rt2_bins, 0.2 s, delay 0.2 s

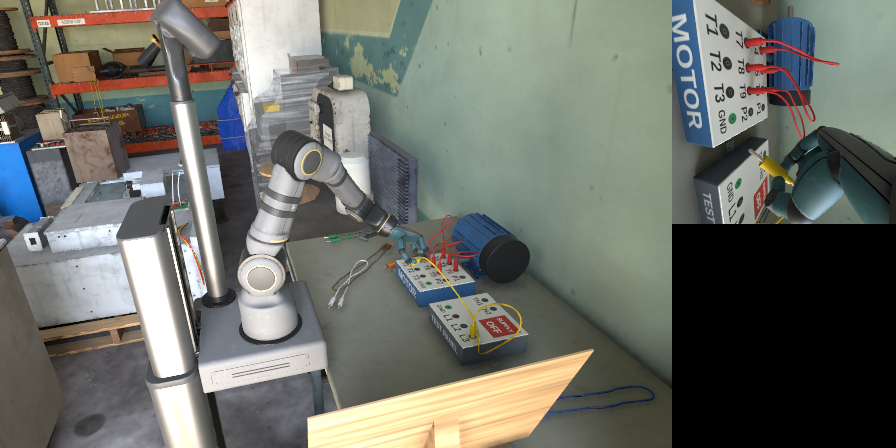R 468 78 153, 16 -65 -74, 98 20 4, 2, tips 15 28 90, 15 47 91, 6 38 52. Base. Camera 38 -936 764, 19 89 -41, 97 -23 -6

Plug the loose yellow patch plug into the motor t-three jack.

0 142 143 124 125 125 167 255 128 131 125 129 125 125 128 128 128 128 128 128
